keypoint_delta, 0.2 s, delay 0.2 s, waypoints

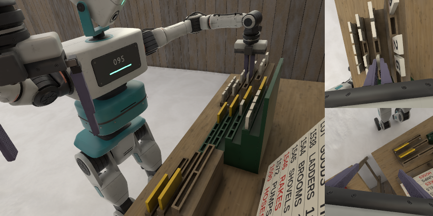R -217 212 287, 0 100 0, 94 0 33, 128. L 364 450 967, 5 99 9, 85 0 -52, 9. Base. Camera 612, -7 52 85, 99 13 0

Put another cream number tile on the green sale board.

R500500500 L501489501490500503506500493 B500500500
